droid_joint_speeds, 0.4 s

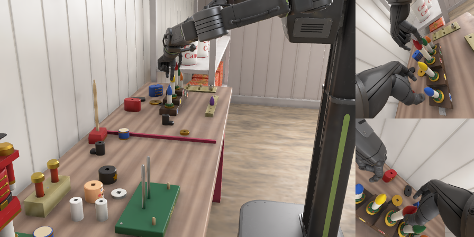R joints 95 44 -122 100 45 -46 82, 576 -199 189, 0 1 -100, 100 0 0, 28, tips 12 10 104, 13 65 105, 5 37 62, -8 33 56, -18 33 50. L joints 73 14 -95 74 71 -40 8, 562 -69 164, 0 0 -100, -55 84 0, 22, tips 13 -15 105, 13 -63 105, 5 -36 62, -8 -34 55, -18 -32 50. Torso joints 765. Base. Camera 249 1355 507, 18 -92 -34, -98 -19 1

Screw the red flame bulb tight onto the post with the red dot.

[0.03, -0.09, -0.04, -0.06, 0.04, 0.02, 0.04, 0.86, 0.001, 0.007, -0.001, 0.000, 0.000, 0.000, 0.000, 0.000, 0.000, 0.000, 0.000, 0.000, 0.000, 0.000, 0.000, 0.00, 0.00, 0.00, 0.00, 0.00, 0.00, 0.00, 0.72, 0.000, 0.000, 0.000, 0.000, 0.000, 0.000, 0.000, 0.000, 0.000, 0.000, 0.000, 0.000, 0.000, 0.000, 0.000, -0.003, 0.000, 0.000, 0.000]
